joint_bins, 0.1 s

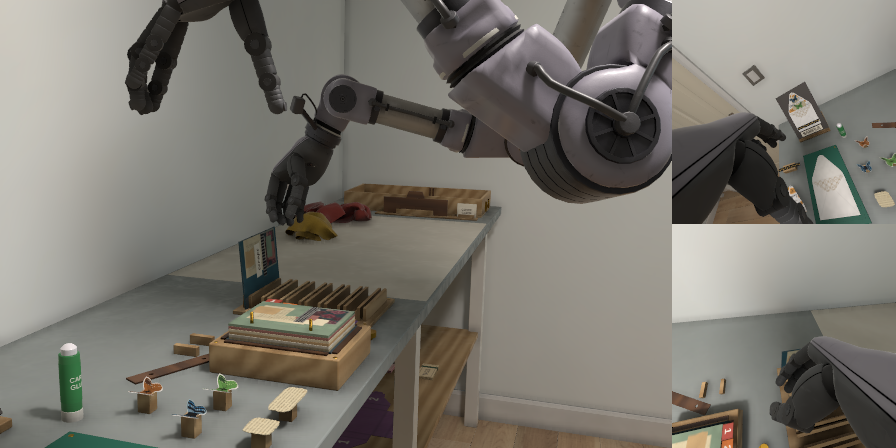R joints 9 19 96 18 -77 61, 523 -359 193, 9 51 -85, 65 -68 -34, 21, tips 15 29 124, 22 65 126, 5 65 126, -12 65 122, -32 66 109. L joints 26 16 116 -164 104 -172, 527 210 394, 0 -1 -100, -100 0 0, 96, tips 15 12 123, 26 -105 124, 5 -106 125, -16 -106 122, -40 -102 103. Torso joints 714. Base. Camera 387 899 407, 4 -98 -18, -100 -4 1

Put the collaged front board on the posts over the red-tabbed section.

132 136 117 140 143 102 55 128 128 128 128 128 128 128 128 128 128 128 128 128 128 128 128 128 128 128 128 128 255 128 128 128 128 128 128 128 128 128 128 128 128 128 128 128 128 128 128 128
